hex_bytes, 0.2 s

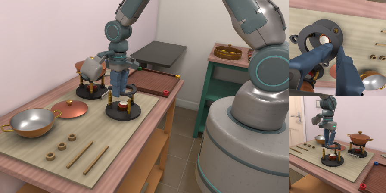R -79 428 845, 0 100 -1, -53 -1 -85, 17. Camera 550, 4 46 89, 100 -8 0

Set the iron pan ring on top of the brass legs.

7F17E984F80A7F481BFFF
